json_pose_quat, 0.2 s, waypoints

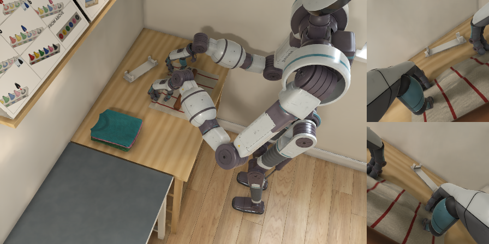R 636 -219 819, 0 1 -100, 100 -9 0, 27, tips 23 38 151, 29 83 153, 6 89 153. L 654 7 819, -1 0 -100, -100 9 1, 28, tips 22 -38 151, 30 -85 153, 6 -87 153. Base. Camera 303 1218 2302, 11 -59 -80, -97 -25 6
{"right": {"position": [0.636, -0.219, 0.819], "rotation": [0.004, -0.738, -0.675, -0.005], "gripper": 0.027, "thumb": [0.023, 0.038, 0.151], "index": [0.029, 0.083, 0.153], "middle": [0.006, 0.089, 0.153]}, "left": {"position": [0.654, 0.007, 0.819], "rotation": [0.004, 0.673, -0.739, -0.001], "gripper": 0.028, "thumb": [0.022, -0.038, 0.151], "index": [0.030, -0.085, 0.153], "middle": [0.006, -0.087, 0.153]}, "base": [0.000, 0.000, 0.000]}

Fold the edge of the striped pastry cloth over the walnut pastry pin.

{"right": {"position": [0.632, -0.219, 0.816], "rotation": [0.003, -0.735, -0.678, -0.003], "gripper": 0.019, "thumb": [0.023, 0.042, 0.150], "index": [0.029, 0.079, 0.153], "middle": [0.006, 0.084, 0.153]}, "left": {"position": [0.651, 0.007, 0.816], "rotation": [0.001, 0.671, -0.741, -0.001], "gripper": 0.021, "thumb": [0.022, -0.041, 0.151], "index": [0.030, -0.081, 0.153], "middle": [0.006, -0.085, 0.153]}}
